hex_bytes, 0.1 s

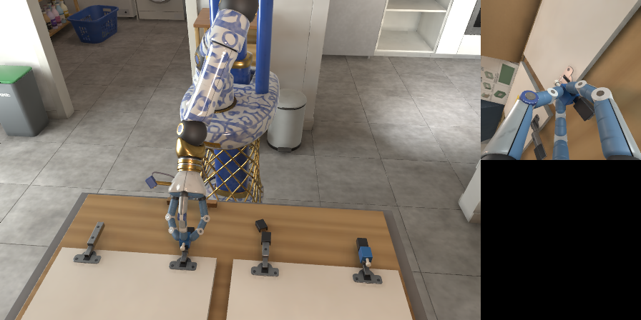R -132 669 557, -5 63 -78, 5 78 62, 12, tips 0 -4 145, 16 9 146, -18 10 146. Base. Camera 1549, 0 62 78, 100 0 0

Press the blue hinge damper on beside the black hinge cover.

803817811800800800FFA800800800800800800800800800800800800
